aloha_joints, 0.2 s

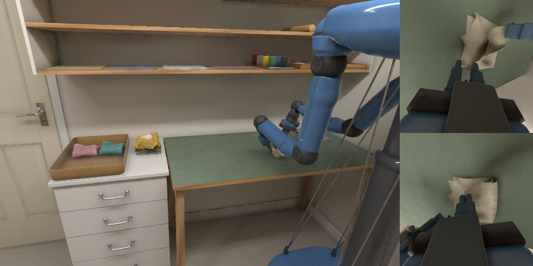R joints -23 23 81 17 -96 27, 534 46 74, 1 31 -95, -1 -95 -31, 2. L joints 10 -3 108 35 -96 -5, 451 154 62, 19 -54 -82, -8 -84 54, 22. Torso joints 701. Base. Camera -646 844 620, 91 -20 -36, -21 -98 2
[0.177, -0.055, 1.877, 0.608, -1.684, -0.085, 0.23, -0.402, 0.399, 1.417, 0.289, -1.677, 0.468, 0.02, 0.701, 0.000, 0.000, 0.000]

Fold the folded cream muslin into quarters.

[0.129, 0.045, 1.820, 0.511, -1.761, -0.023, 0.26, -0.397, 0.403, 1.420, 0.290, -1.686, 0.466, 0.03, 0.701, 0.000, 0.000, 0.000]
